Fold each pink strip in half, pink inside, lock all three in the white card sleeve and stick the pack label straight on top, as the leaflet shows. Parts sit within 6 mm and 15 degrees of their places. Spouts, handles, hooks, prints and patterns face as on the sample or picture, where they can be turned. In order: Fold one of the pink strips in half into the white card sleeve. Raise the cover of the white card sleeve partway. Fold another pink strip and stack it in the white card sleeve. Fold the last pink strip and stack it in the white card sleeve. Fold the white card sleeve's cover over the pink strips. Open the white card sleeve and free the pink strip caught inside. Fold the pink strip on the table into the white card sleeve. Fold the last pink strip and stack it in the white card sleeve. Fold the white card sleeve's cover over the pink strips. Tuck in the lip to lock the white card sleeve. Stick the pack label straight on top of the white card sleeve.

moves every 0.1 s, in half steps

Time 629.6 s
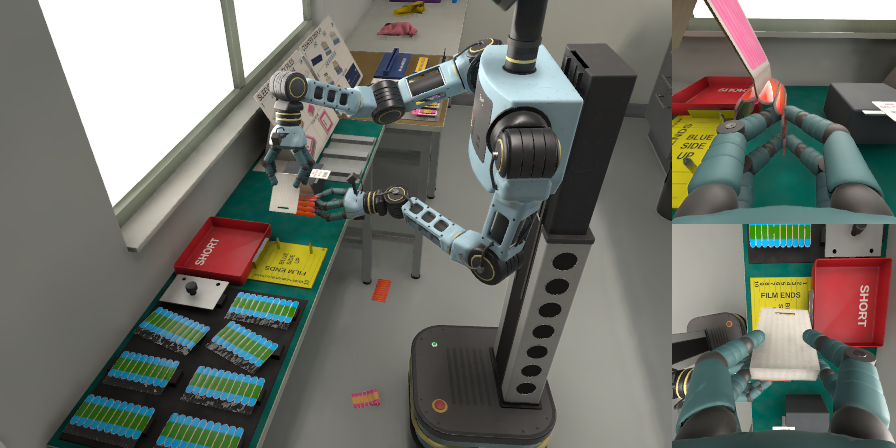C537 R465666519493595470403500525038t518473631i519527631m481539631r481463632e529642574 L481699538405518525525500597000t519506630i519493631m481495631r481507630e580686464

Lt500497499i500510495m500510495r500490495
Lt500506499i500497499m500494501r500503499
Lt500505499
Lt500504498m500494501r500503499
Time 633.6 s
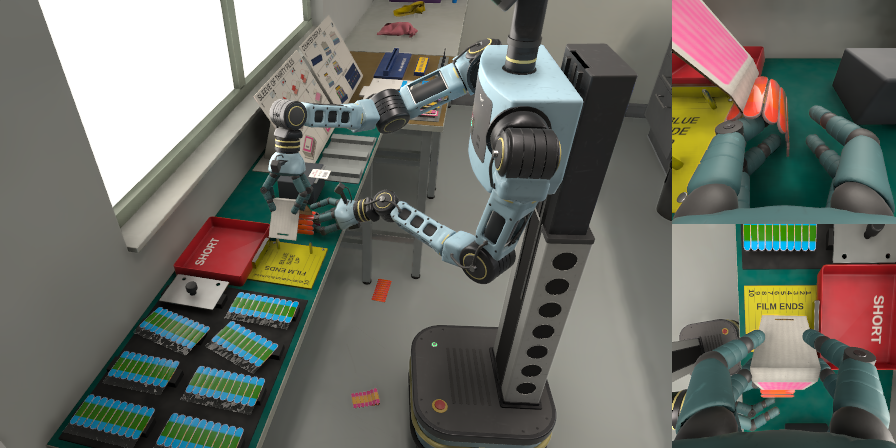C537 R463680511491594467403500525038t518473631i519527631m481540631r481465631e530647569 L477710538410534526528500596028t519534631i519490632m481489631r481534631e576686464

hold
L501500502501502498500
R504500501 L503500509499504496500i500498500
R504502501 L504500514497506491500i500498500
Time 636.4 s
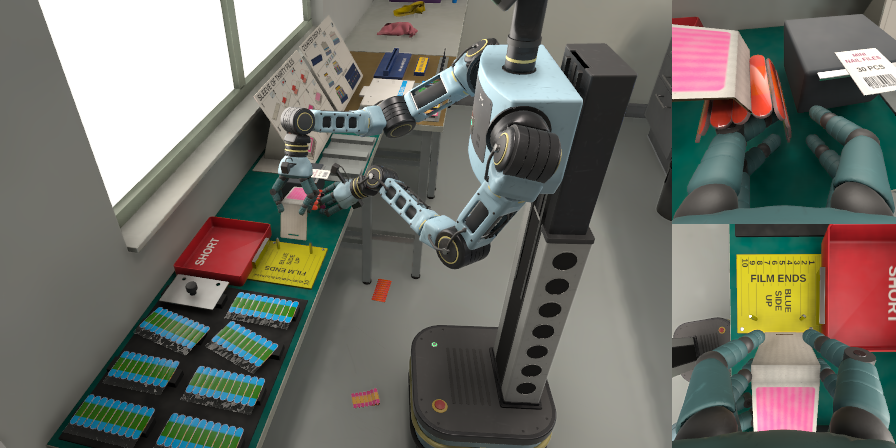C537 R466691525490592461403500525038t518473631i519527631m481540631r481465631e537657582 L483710557426557536544500590027t519534631i519492631m481489631r481534631e563682472

Li500497500
Li500498500
Li500499500
hold
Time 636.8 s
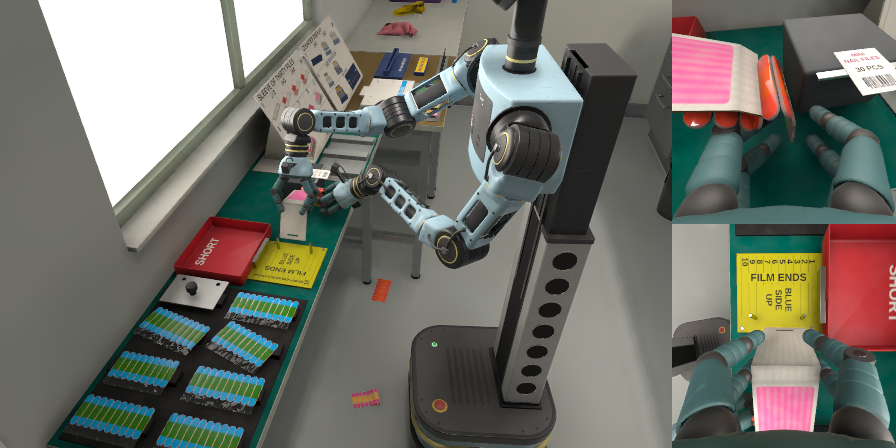C537 R466691525490592461403500525038t518473631i519527631m481540631r481465631e537657582 L483710557427558536545500589030t519534631i519489631m481489631r481534631e563682471

hold
R501490502504500499500 Li500501500
R503482505509502499500
R503476509511502497500
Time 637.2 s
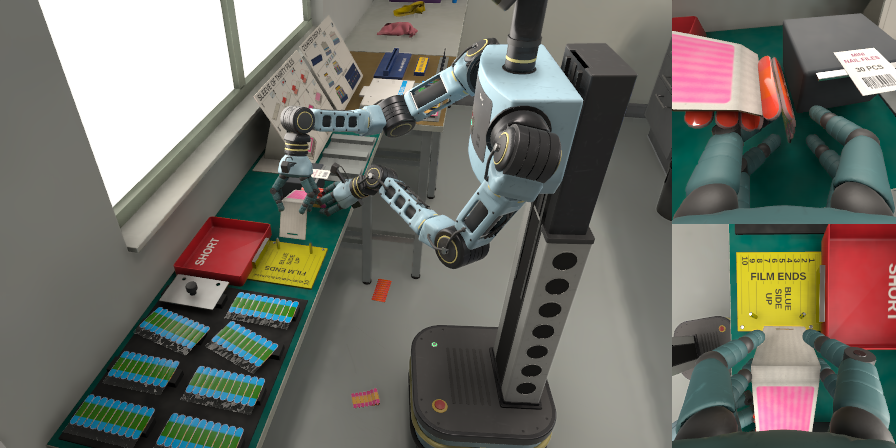C537 R466690526490592462403500525038t518473631i519527631m481540631r481465631e537656582 L483710557427558536545500589029t519534631i519489631m481489631r481534631e563682471

R505472510513500498500
R505472510513500498500
R505474510514500496500
R504476514514500496500
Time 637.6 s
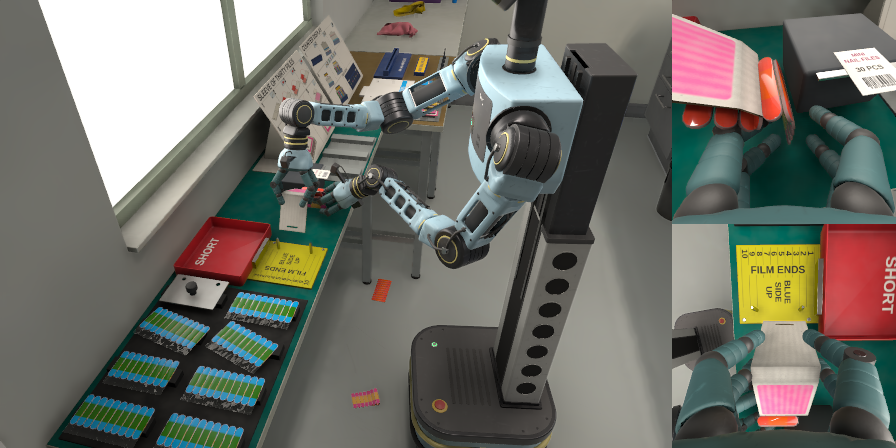C537 R466686528492595470403500525038t518473631i519527631m481540631r481465631e535654582 L483710557427558536545500589029t519534631i519489631m481489631r481534631e563682471

R505480518514500496500
R506480521511500497500
R508482521511500497500
R508482521511500497500
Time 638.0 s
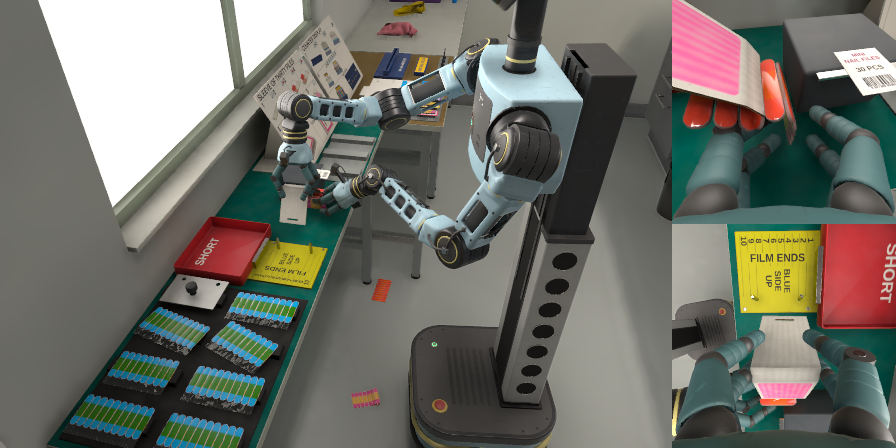C537 R467683531494597476403500525038t518473631i519527631m481540631r481465631e533651582 L483710557427558536545500589029t519534631i519489631m481489631r481534631e563682471

R508482521511500497500
R506482521511500497500
R506484521511500497500
R506488514509500499500
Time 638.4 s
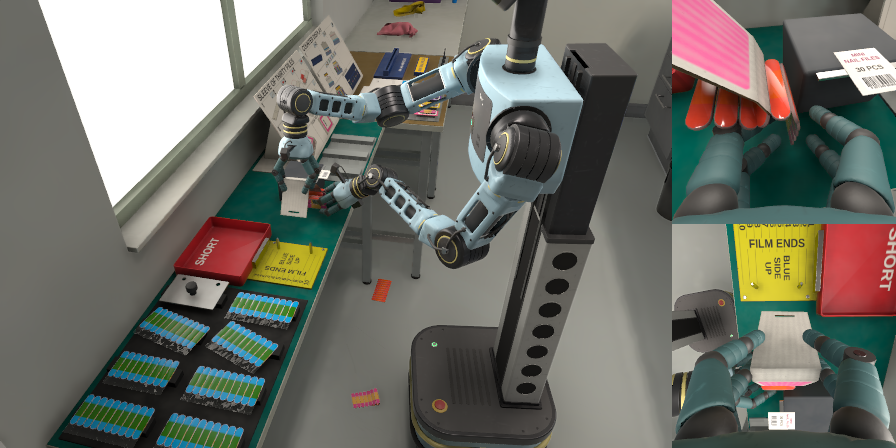C537 R468680535495598483403500525038t518473631i519527631m481540631r481465631e532649583 L483710557427558536545500589029t519534631i519489631m481489631r481534631e563682471

hold
R502496501502500499500
hold
hold
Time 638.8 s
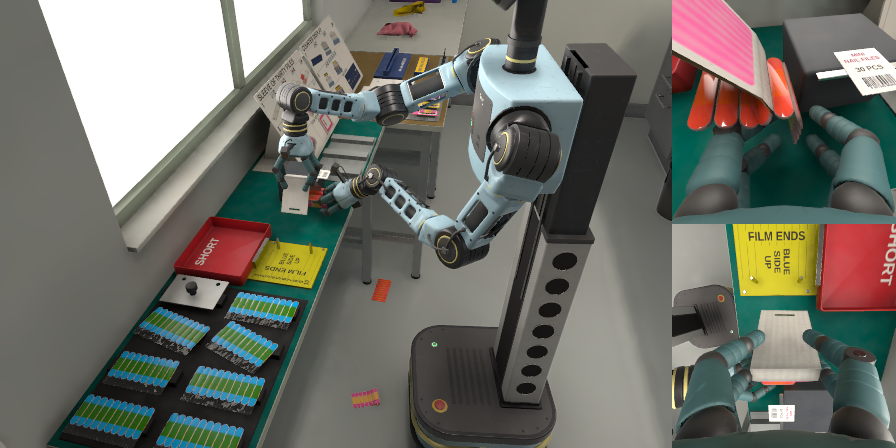C537 R468679536496599485403500525038t518473631i519527631m481540631r481465631e532648583 L483710557427558536545500589029t519534631i519489631m481489631r481534631e563682471

hold
hold
Lt500514500r500508500
Lt500512500
Lt500514499r500508500
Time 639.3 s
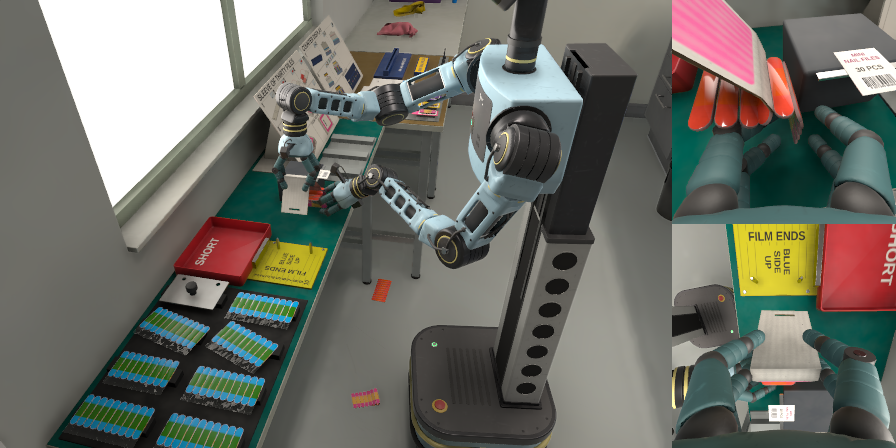C537 R468679536496599485403500525038t518473631i519527631m481540631r481465631e532648583 L483710557427558536545500589038t519543631i519489631m481489631r481538631e563682471

Lt500511499r500508500
Lr500508499
Lt500506500r500508499
Lt500505500r500507499
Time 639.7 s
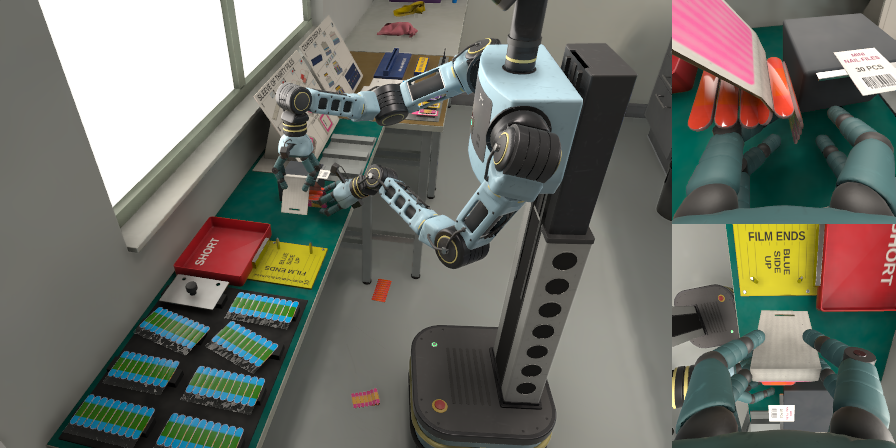C537 R468679536496599485403500525038t518473631i519527631m481540631r481465631e532648583 L483710557427558536545500589048t519554631i519489631m481489631r481547631e563682471

Lt500505500
Lt500505500r500504500
Lt500505500r500503500
Lt500505500r500503500
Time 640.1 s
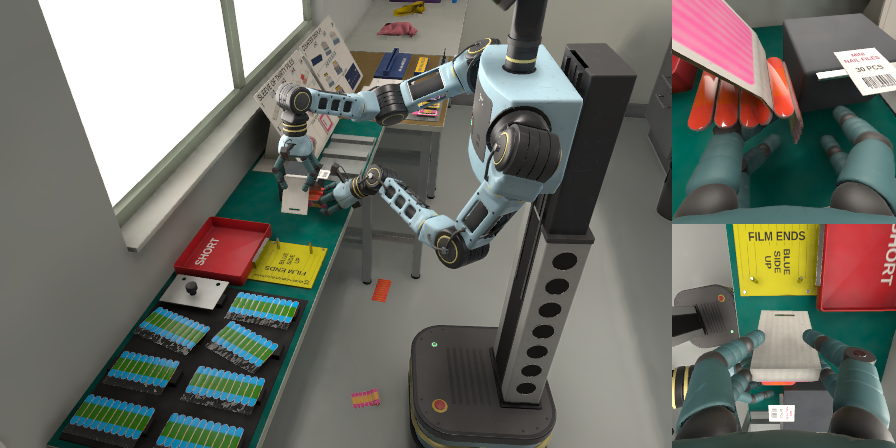C537 R468679536496599485403500525038t518473631i519527631m481540631r481465631e532648583 L483710557427558536545500589054t519560631i519489631m481489631r481552631e563682471

Lt500505499r500503500
Lt500506499
Lt500506499r500503500
R502500499 L502500494502498501500t500505499
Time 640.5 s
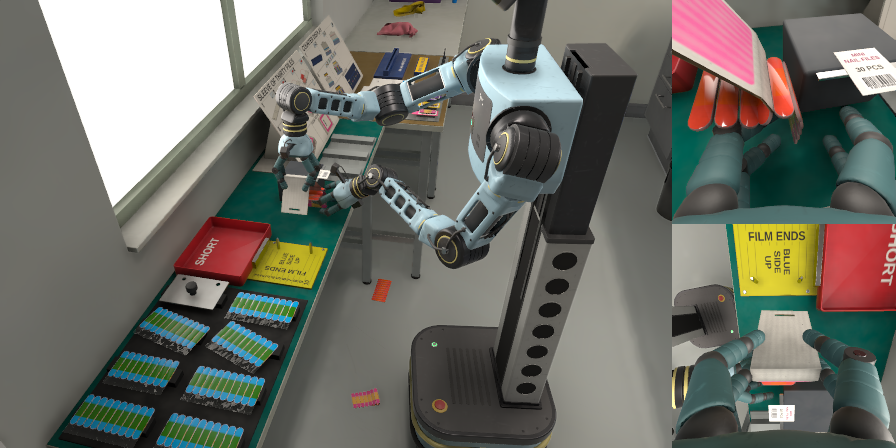C537 R468679536496599485403500525038t518473631i519527631m481540631r481465631e532648583 L483710557427558536545500589061t519567630i519489631m481489631r481554631e563682471

R503504497 L500500487501496502500t500505498r500503500
R501508496502500501500 L498498480501494502500t500506498
R502512494 L497498476501494502500r500503500
R502512494504500501500 L497498476501494504500t500504499
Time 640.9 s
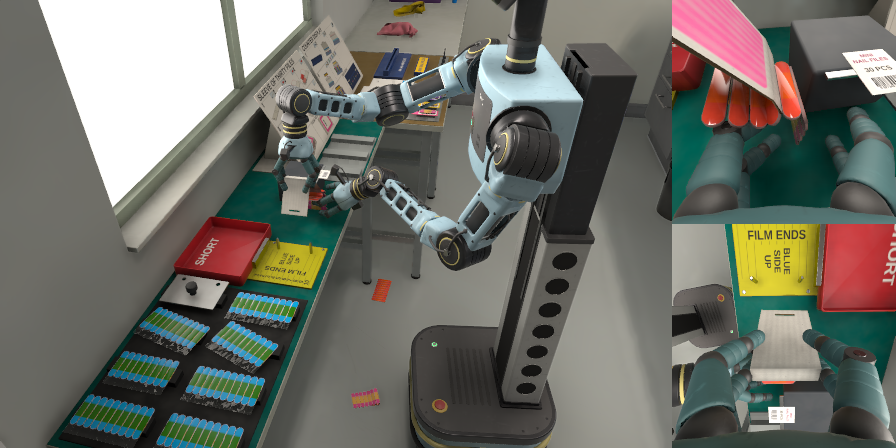C537 R468681536496599486403500525038t518473631i519527631m481540631r481465631e532649583 L482710554425557535542500591068t519574628i519489631m481489631r481557631e564683470

R502510494 L497500476501492504500r500503500
R500510494502500499500 L497498476501492504500
R500510494502500499500 L497498476503492503500r500503500
R502510494 L497498476503492503500r500503500
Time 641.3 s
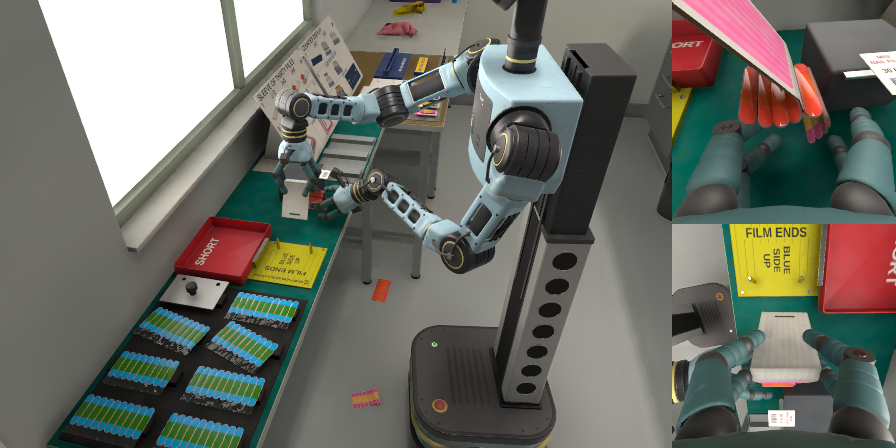C537 R468682535497599487403500525038t518473631i519527631m481540631r481465631e532649581 L481710551423555532539500592070t519575627i519489631m481489631r481560631e566683469

R502512494 L497500476501492502500
R502512492502500501500 L497498476501494504500r500503500
R501512490 L497498474500494506500r500503499
R500510485 L497496474502496507500r500503499
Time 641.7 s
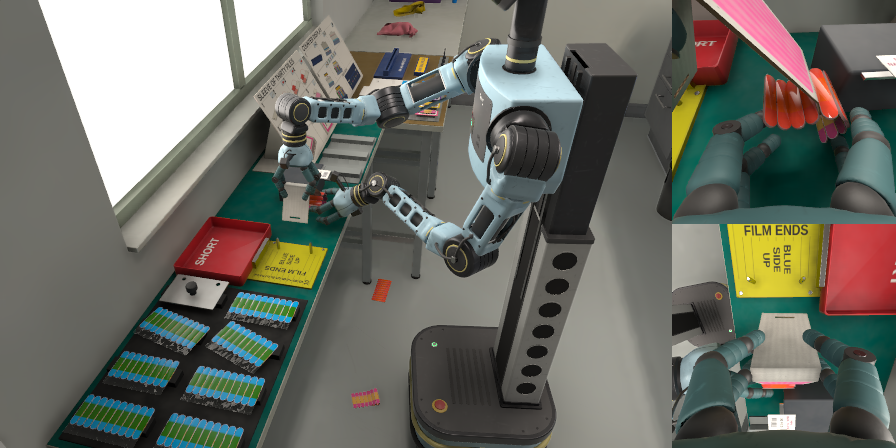C537 R468685534497599488403500525038t518473631i519527631m481540631r481465631e532649580 L480710546420553530535500594070t519575627i519489631m481489631r481564630e567684467

R498510485 L500498473502496507500r500504499e504504478
R498508487 L501498477502496507500
hold
R501502496 Lr500502500
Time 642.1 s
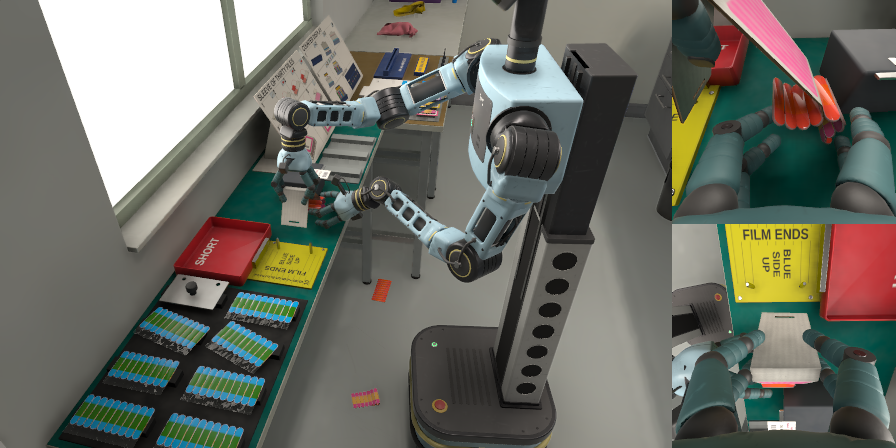C537 R467687532497599488403500525038t518473631i519527631m481540631r481465631e532649579 L480710543418550529533500594070t519575627i519489631m481489631r481568629e568685464

Lr500503499
hold
Lr500503499
Lr500503499
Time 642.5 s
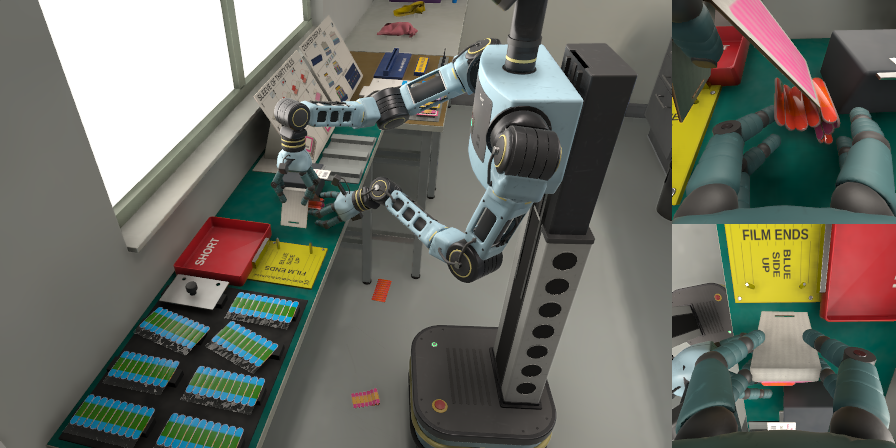C537 R467687532497599488403500525038t518473631i519527631m481540631r481465631e532649578 L480710543418549528533500595070t519575627i519489631m481489631r481570629e568685464

hold
Lr500502499
R502498494 L500500494r500502499
R500498487498500499500 L500500487r500502499
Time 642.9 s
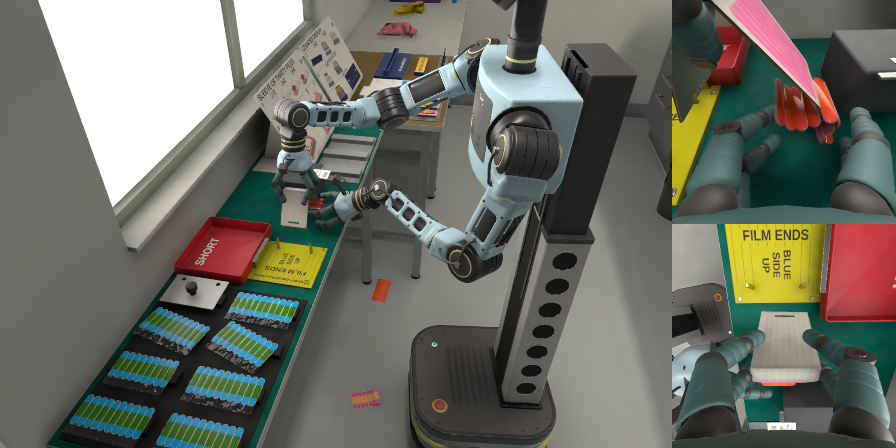C537 R467687531497599488403500525038t518473631i519527631m481540631r481465631e532649578 L480710542418549528533500595070t519575627i519489631m481489631r481573628e568685464

R498498480 L498498480501498502500
R497500476498500501500 L498498479
R497500476498500501500 L499498477501498502500r500501500
R499500475 L499498477501498502500r500501500
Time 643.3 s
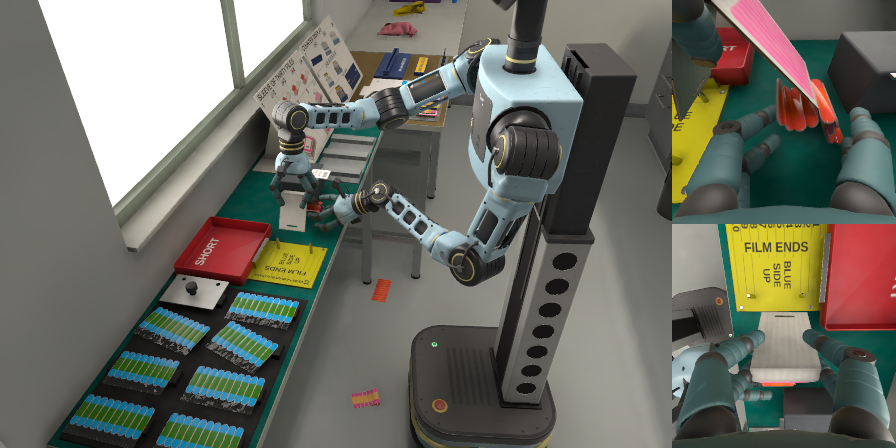C537 R466687528497599487403500525038t518473631i519527631m481540631r481465631e531648576 L479710539417548528532500595070t519575627i519489631m481489631r481574627e569685461

R499498477498500501500 L499498477r500501500
R499500477498500501500 L498498479501496502500
R498500479496500501500 L499500481
R498504485496500501500 L501500484501496504500
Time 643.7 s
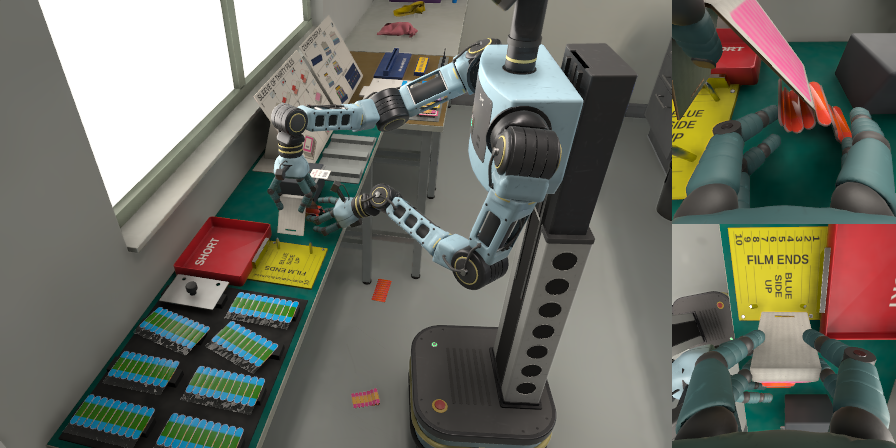C537 R466687523496599485403500525038t518473631i519527631m481540631r481465631e531647573 L479710535416547527530500595070t519575627i519489631m481489631r481575627e570686459

R499506489495500503500 L502500488
R500508492 L503498490501498504500
R500510492495500503500 L502498492500498506500
R500510492 L502498492502498507500
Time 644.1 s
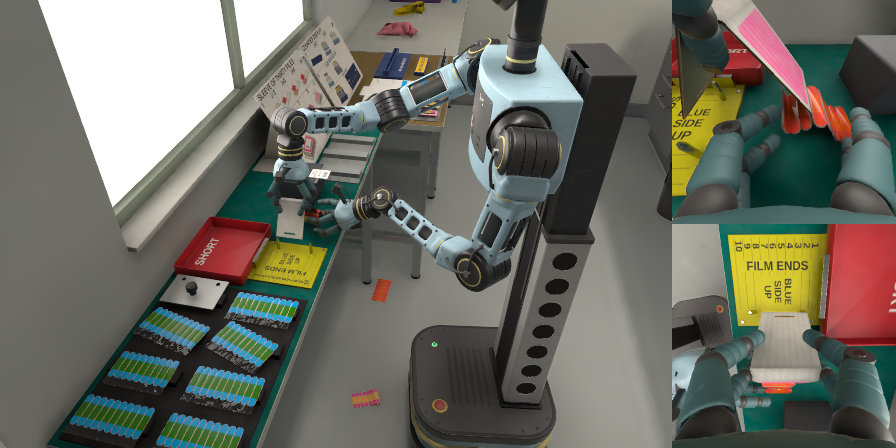C537 R465689522495598483403500525038t518473631i519527631m481540631r481465631e531648572 L479710533414545526529500596070t519575627i519489631m481489631r481575627e572686458

R502510492496500501500 L502498492502496507500
R502508492496500501500 L501498490e500500494
R500508492496500501500 L503500490501496504500e500500494
R500508494496500501500 L503500490501498504500
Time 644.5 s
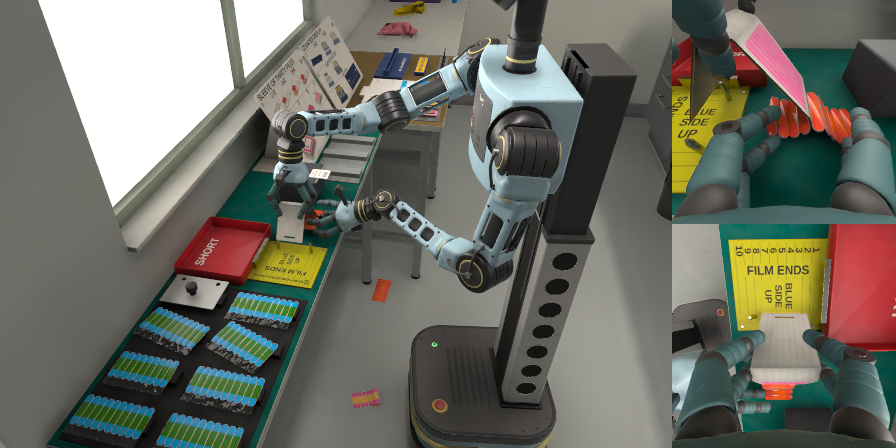C537 R465690521495598480403500525038t518473631i519527631m481540631r481465631e532649572 L479710532413542525527500596070t519575627i519489631m481489631r481575627e572686457

R500510494496500501500 L503500490503498505500
R500510492495500503500 L503498490503498505500
R500508492 L502498492503498505500
R500508492495500503500 L502498492500498506500
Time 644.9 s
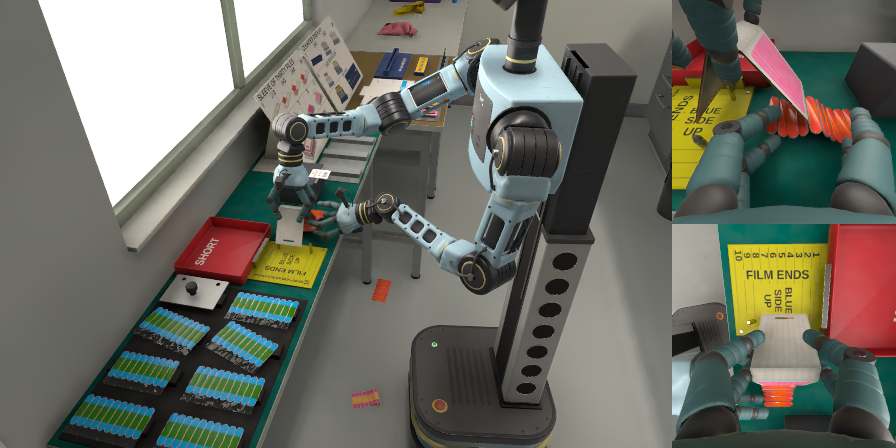C537 R464692519494597478403500525038t518473631i519527631m481540631r481465631e532650572 L479710530411539524526499597070t519575627i519489631m481489631r481575627e574686456

R502508494 L502498494501498504500
hold
hold
hold
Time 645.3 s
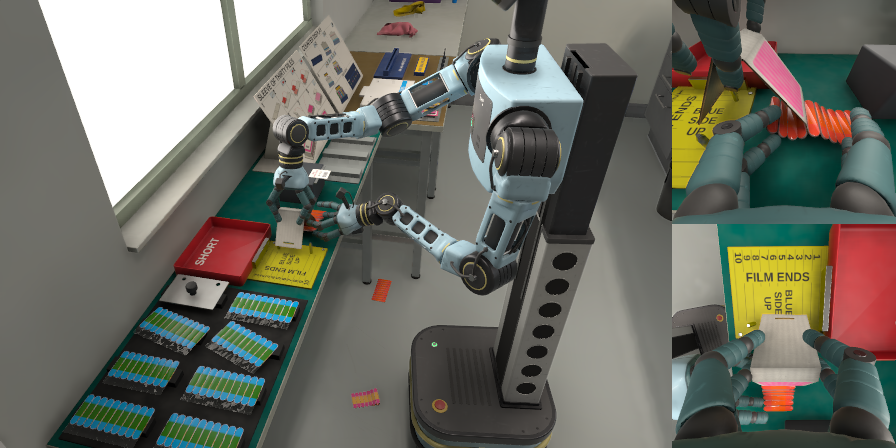C537 R464693519494597477403500525038t518473631i519527631m481540631r481465631e532650572 L479710530410538524525500597070t519575627i519489631m481489631r481575627e574686456

hold
L502500499
L504500495
L505500489
L507502485
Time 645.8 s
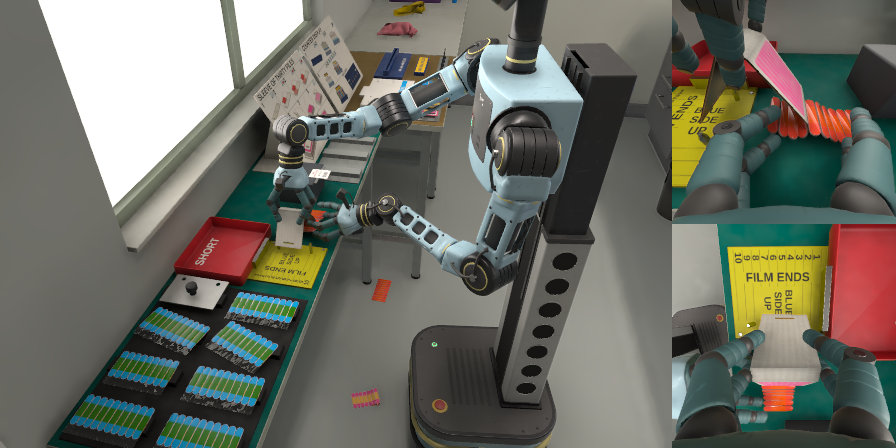C537 R464693519494597476403500525038t518473631i519527631m481540631r481465631e532650572 L479710529410538524525500597070t519575627i519489631m481489631r481575627e575686455

L507502483
L510498488
L512492493
L513488498
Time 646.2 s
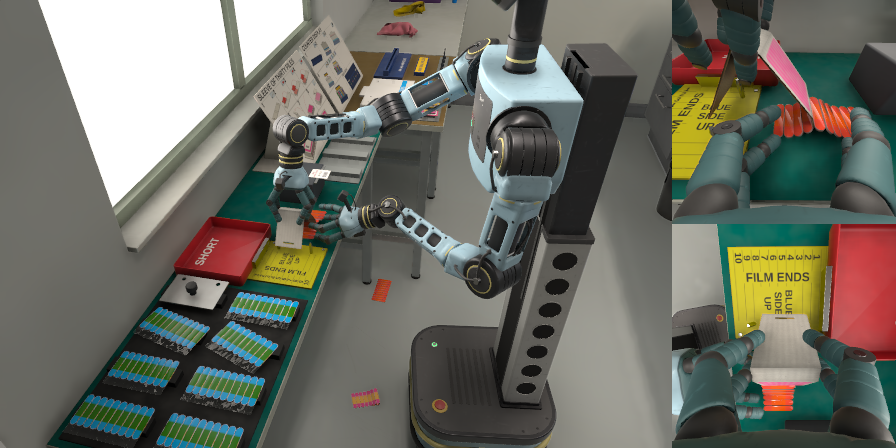C537 R464693519494597477403500525038t518473631i519527631m481540631r481465631e532650572 L480710527411538524525500597070t519575627i519489631m481489631r481575627e576686453

L513488500
L511492499
hold
L504498499
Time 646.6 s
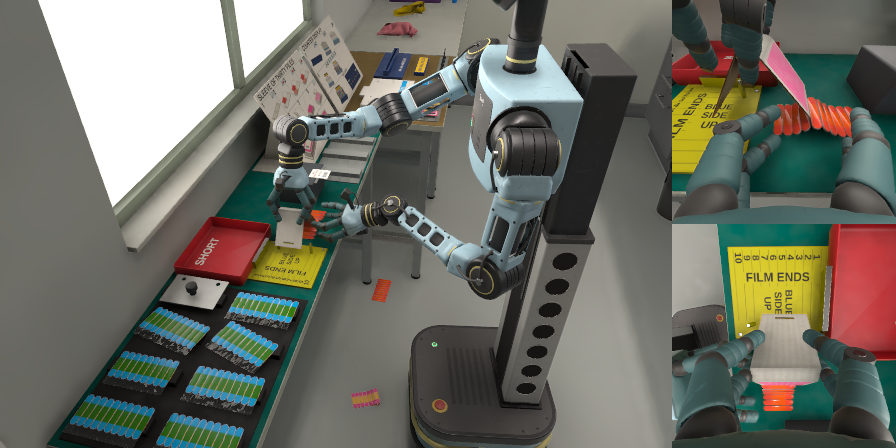C537 R464693519494597477403500525038t518473631i519527631m481540631r481465631e532650572 L482708527410538524525500597070t519575627i519489631m481489631r481575627e577686452

L502498501
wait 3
Lt500499500i500497499m500497499r500495502
Lt500495502r500497501
Lt500493503r500494503
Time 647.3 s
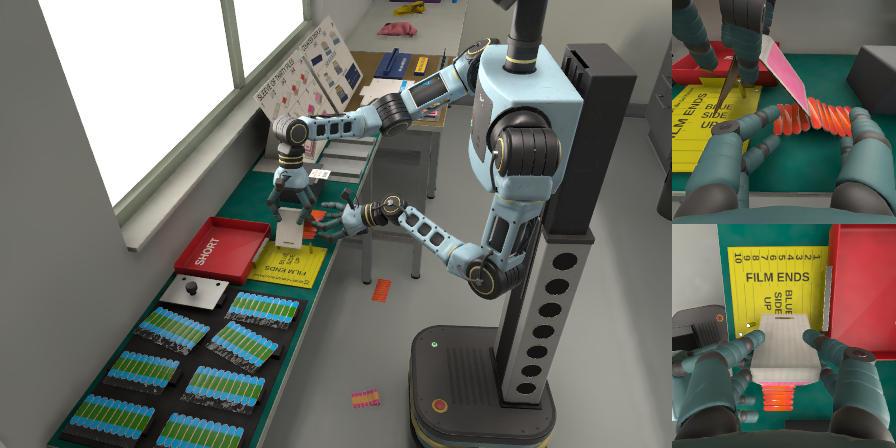C537 R464693519494597477403500525038t518473631i519527631m481540631r481465631e532650572 L482708527410538524525500597070t519575627i519489631m481488631r481574628e577686452

Lt500486505i500496499m500496500r500494502
Lt500486505i500495500m500495500
Lt500486504i500495500m500495500r500496501
Lt500486503i500494501m500494501r500496501
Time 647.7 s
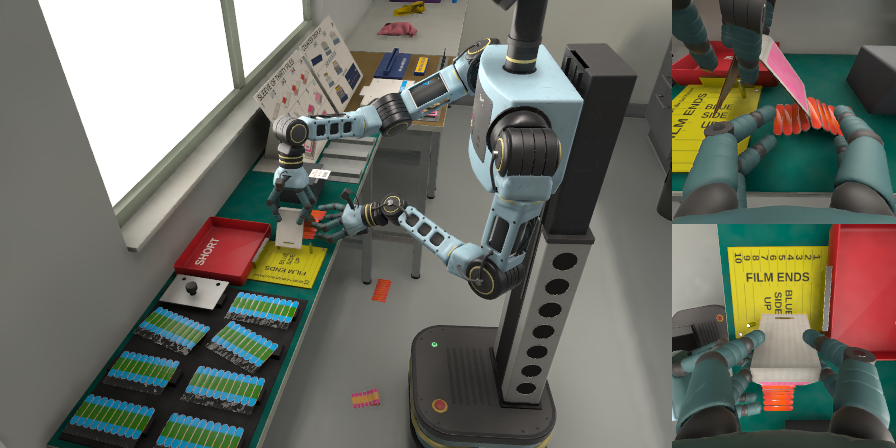C537 R464693519494597477403500525038t518473631i519527631m481540631r481465631e532650572 L482708527410538524525500597059t519559633i519483630m481483630r481567630e577686452

Lt500486503i500494501m500494501r500496501
Lt500486502i500494501m500494501r500496501
Lt500486501i500494500m500494500r500496501
Lt500489500i500495500m500495500r500496501
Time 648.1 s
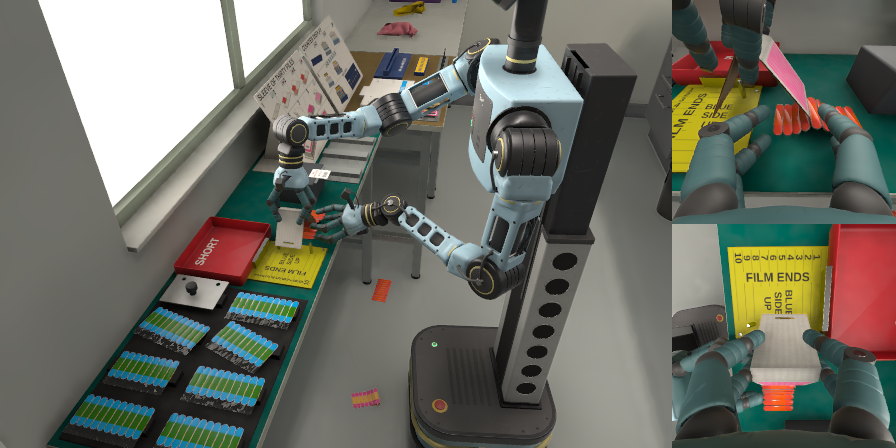C537 R464693519494597477403500525038t518473631i519527631m481540631r481465631e532650572 L482708527410538524525500597050t519544636i519478631m481478631r481563631e577686452

Lt500491500i500495500m500495500r500496501
Lt500493499i500495500m500495500
Lt500494498i500496500r500497500
Lt500504498m500501500
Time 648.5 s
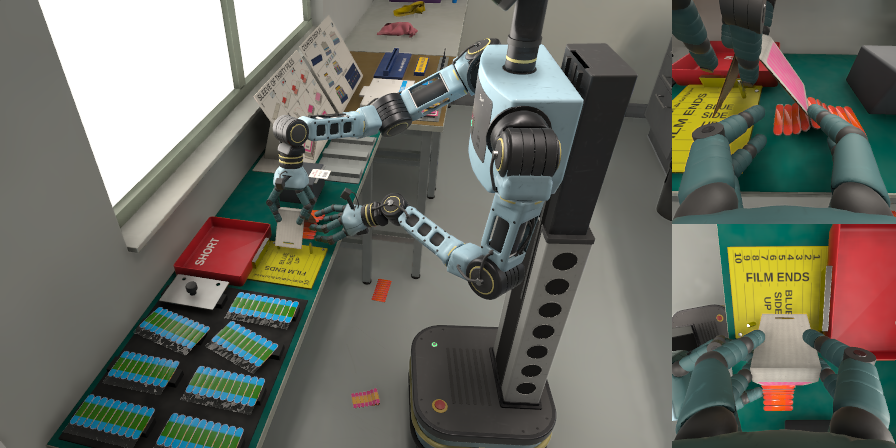C537 R464693519494597477403500525038t518473631i519527631m481540631r481465631e532650572 L482708527410538524525500597044t519533635i519472631m481472631r481560632e577686452

Lt500496498m500502500r500492502
Lt500488498m500502500r500492502
Lt500486498r500492502
Lt500489497r500492501
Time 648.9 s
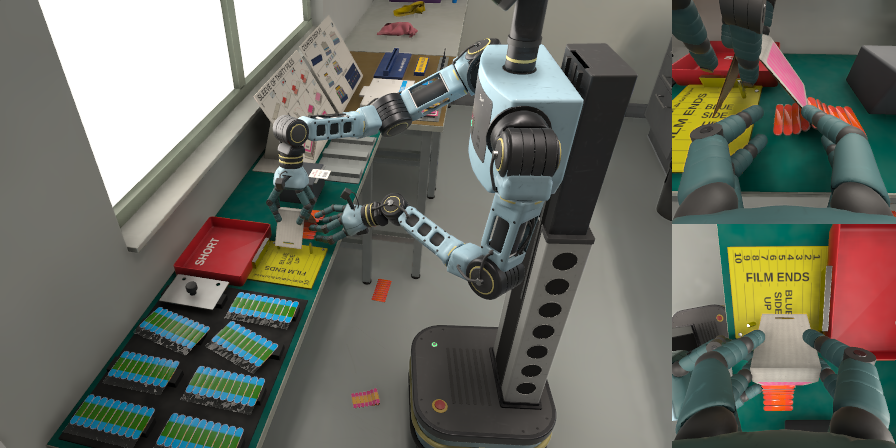C537 R464693519494597477403500525038t518473631i519527631m481540631r481465631e532650572 L482708527410538524525500597036t519523633i519471631m481473631r481552634e577686452

Lt500495498r500492501
hold
Lr500494500
hold
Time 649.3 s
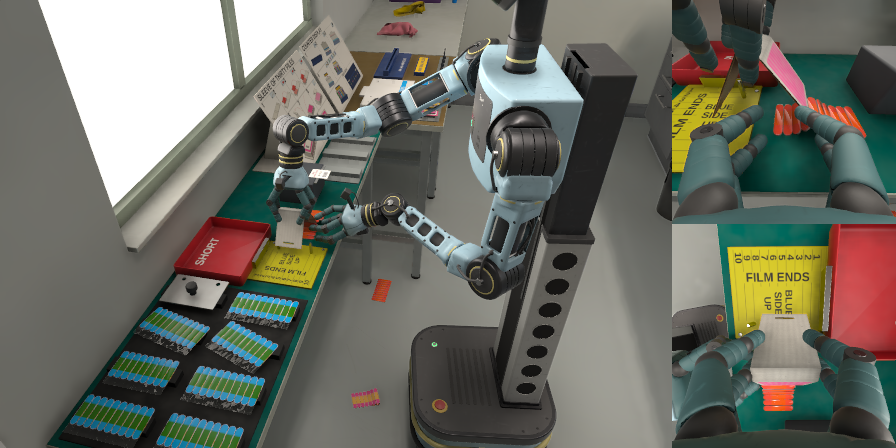C537 R464693519494597477403500525038t518473631i519527631m481540631r481465631e532650572 L482708527410538524525500597032t519518631i519471631m481473631r481545634e577686452

Lr500497500
Lr500497499
Lr500497499
hold
Lr500496499
L502498501499500502500r500496499
L500496506r500496499
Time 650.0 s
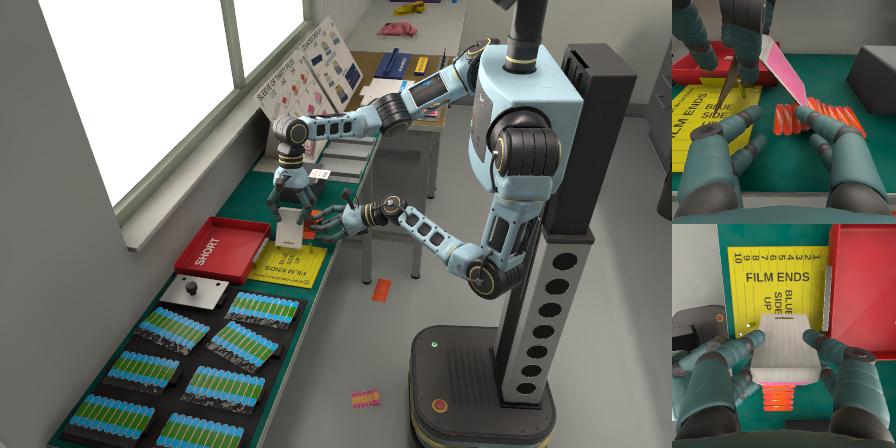C537 R464693519494597477403500525038t518473631i519527631m481540631r481465631e532650572 L482708527410538524525500597032t519518631i519471631m481473631r481538633e577686452

L497492511501500504500r500496499
L495490517502500507500r500496499
L492490519501500509500r500496499
L494490519501500509500r500496499
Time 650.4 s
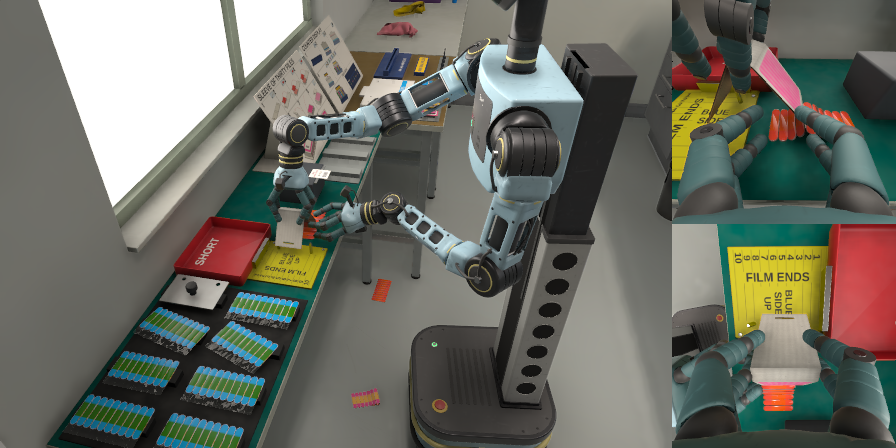C537 R464693519494597477403500525038t518473631i519527631m481540631r481465631e532650572 L481707529409535524525500597032t519518631i519471631m481473631r481534632e577686455

L495490517501500509500
R505498506493500502500 L495494515502500507500
R505496512487500502500 L497498511
R507496519480500504500 L497502510501500502500
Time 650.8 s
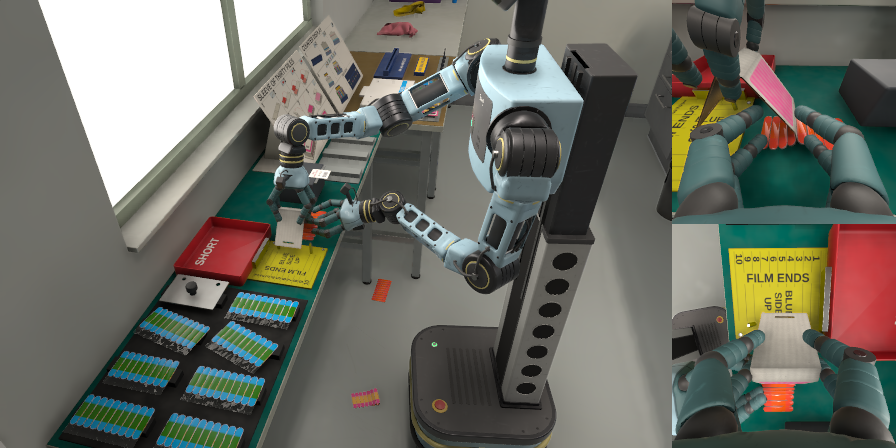C537 R465693519493596474403500525038t518473631i519527631m481540631r481465631e533652573 L480706532408531524525500597032t519518631i519471631m481473631r481531631e576686457

R506498521480500504500 L500502508501500504500
R506498521477500506500 L500502508
R507498519477500506500 L500504506
R506498521477500506500e519522539 L500504506501500502500
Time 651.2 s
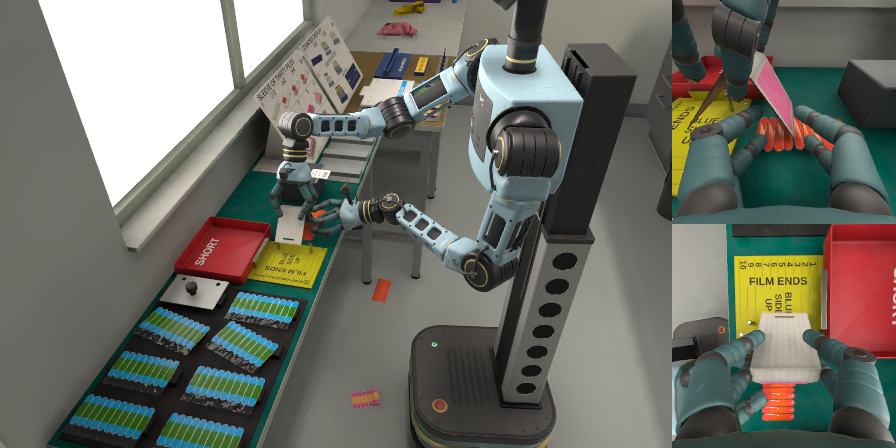C537 R465692522490592462403500525038t518473631i519527631m481540631r481465631e537657580 L479706533407529524525500597032t519518631i519471631m481473631r481531631e576686458

R506498521479500506500 L500504506501500502500
R506496521480500504500 L500504506
R506494521480500504500 L501502504
R506492521477500506500 L501502502
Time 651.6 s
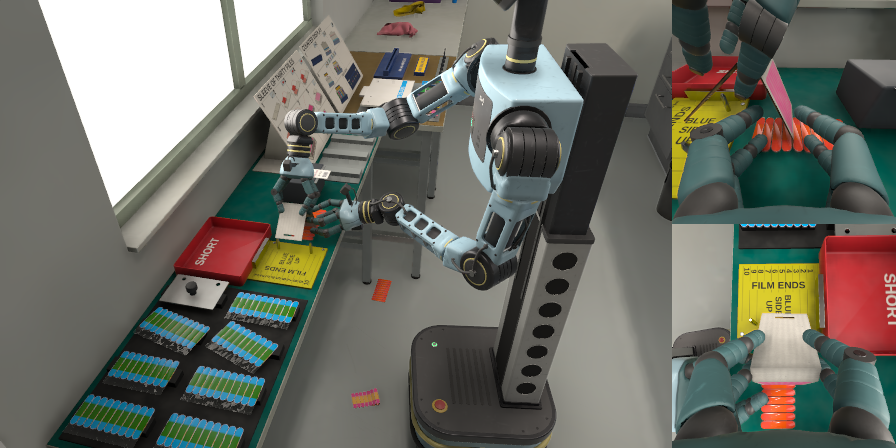C537 R466692525488587452403500525038t518473631i519527631m481540631r481465631e540660585 L479707534407528524525500597032t519518631i519471631m481473631r481531631e575686459

R506494521477500506500 L501502502
R508494521477500506500
R508494521479500506500 L501500502
R506494521482500505500 L501500502
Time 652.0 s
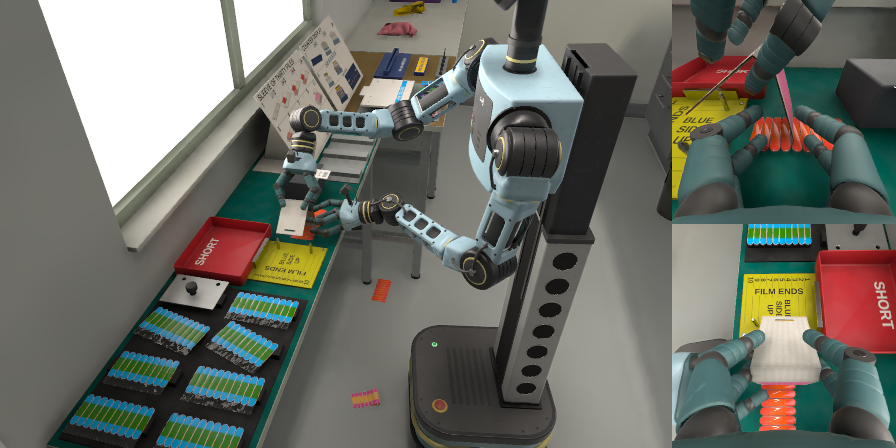C537 R467691529484579440403500525038t518473631i519527631m481540631r481465631e545664590 L479708535407528524525500597032t519518631i519471631m481473631r481531631e575686460

R504494520484500505500 L501502502
R505496518484500504500
R505496516484500504500 L501502502
R505498516484500504500
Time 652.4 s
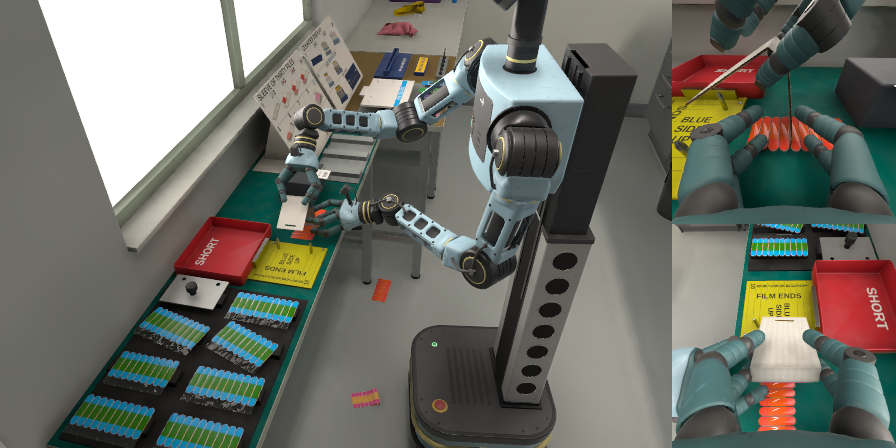C537 R467690532482572433403500525038t518473631i519527631m481540631r481465631e548666592 L479708535407528524525500597032t519518631i519471631m481473631r481531631e575686460

R505498516484500504500
R505498512 L500500500
hold
R502500501
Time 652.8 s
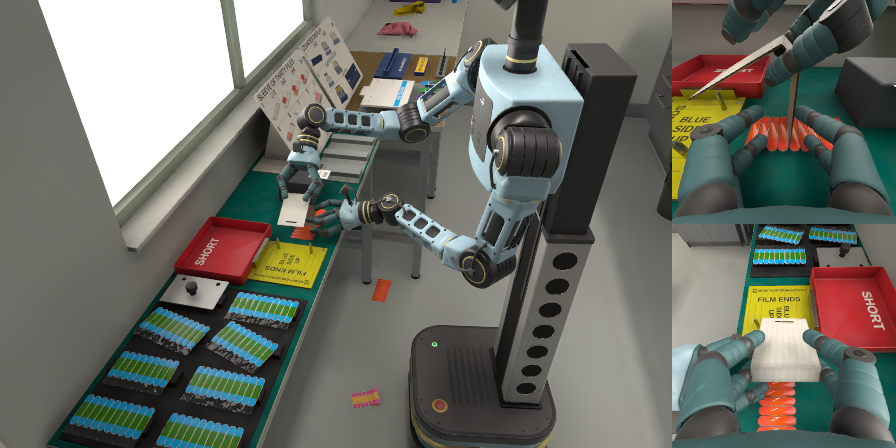C537 R468689534481567429403500525038t518473631i519527631m481540631r481465631e550668594 L479708536407528524525500597032t519518631i519471631m481473631r481531631e575686460

hold
hold
hold
Lm500503501r500495500
hold
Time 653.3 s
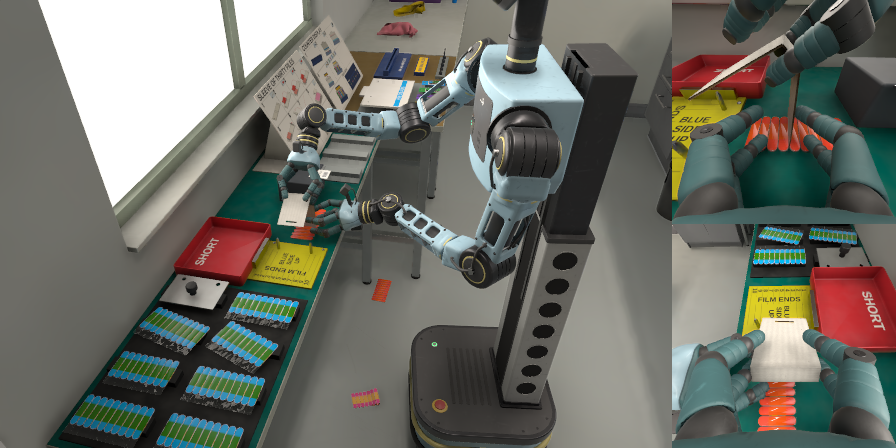C537 R468689534481567428403500525038t518473631i519527631m481540631r481465631e550668594 L479708536407528524525500597032t519518631i519471631m481474631r481530631e575686461

Lm500504501
Lm500505500r500495500
Lm500505500r500495500
Lm500506499
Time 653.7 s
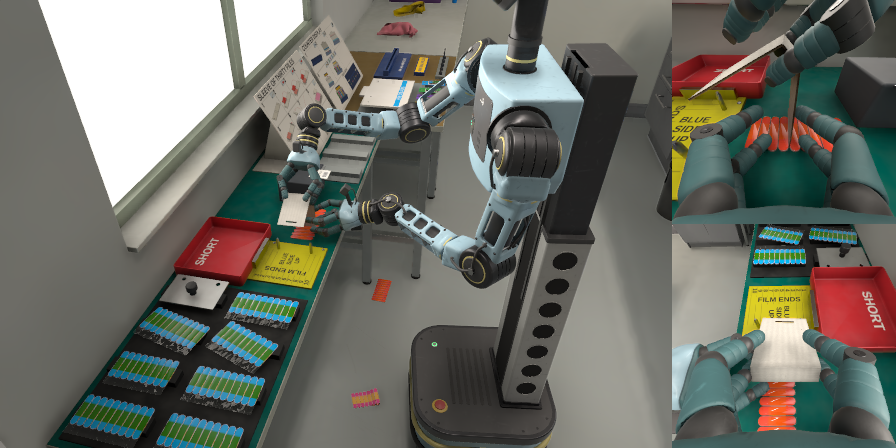C537 R468689534481567428403500525038t518473631i519527631m481540631r481465631e550668594 L479708535407528524525500597032t519518631i519471631m481478632r481525631e575686460

Lm500506499r500495500
Lm500505499r500495500
Lm500505499
Lm500505499r500497500
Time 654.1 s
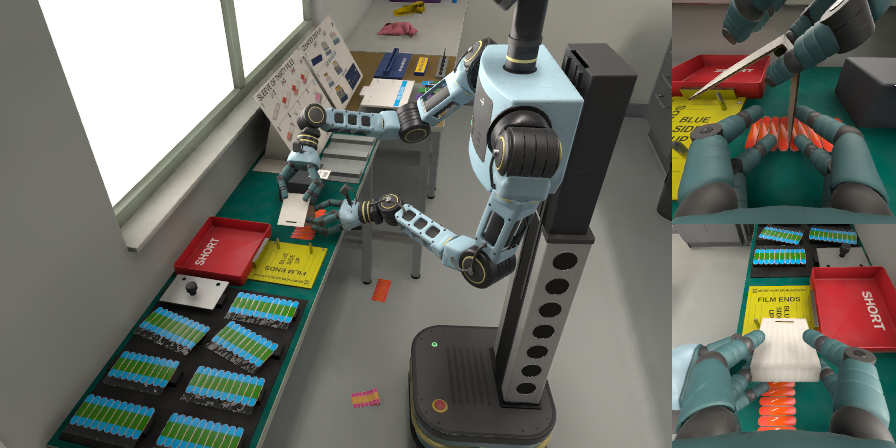C537 R468689534481567428403500525038t518473631i519527631m481540631r481465631e550668594 L479708535407528524525500597032t519518631i519471631m481485631r481519631e575686460

Lm500505500
Lm500505500
Lm500505499
Lm500505499
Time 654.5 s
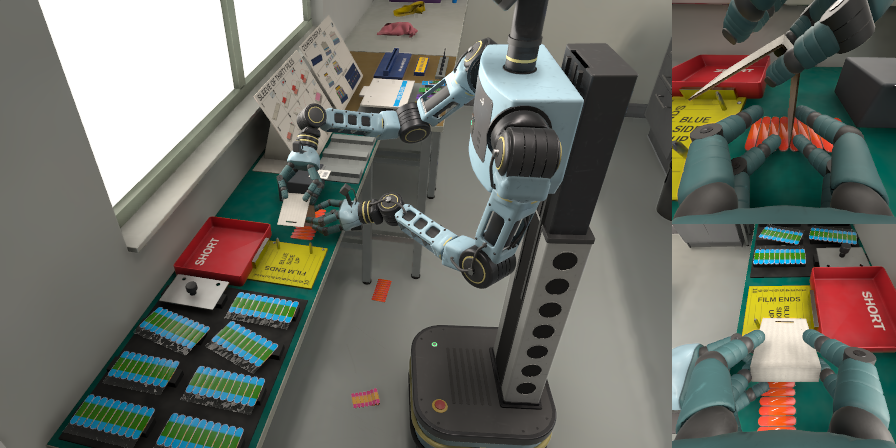C537 R468689534481567428403500525038t518473631i519527631m481540631r481465631e550668594 L479708535407528524525500597032t519518631i519471631m481490630r481518631e575686460

Lm500506498
Lm500505499
hold
hold
hold
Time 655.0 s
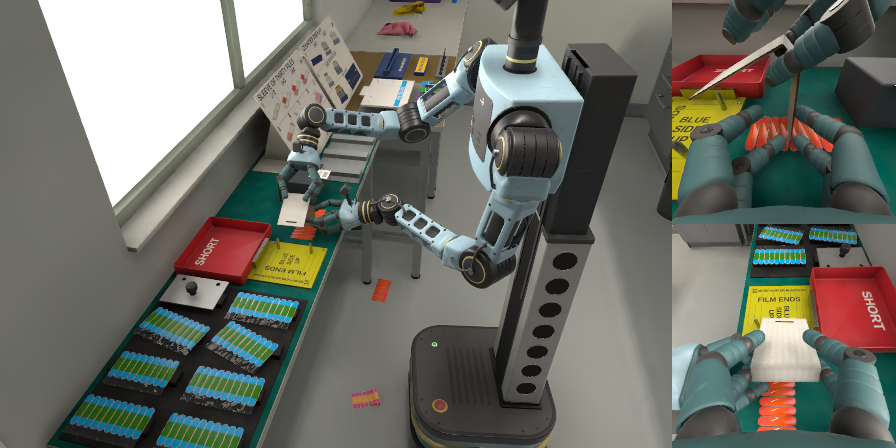C537 R468689534481567428403500525038t518473631i519527631m481540631r481465631e550668594 L479708535407528524525500597032t519518631i519471631m481495629r481518631e575686460

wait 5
L498500499
L493502502e487500500
L491502501e485498502
L489504503
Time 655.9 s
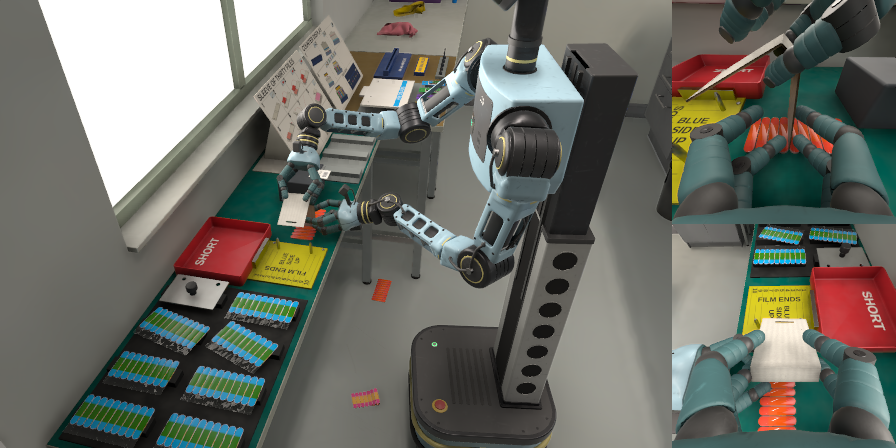C537 R468689534481567428403500525038t518473631i519527631m481540631r481465631e550668594 L478709536407528524525500597032t519518631i519471631m481495629r481518631e574686461

L489502503
L489504503
hold
L496504499
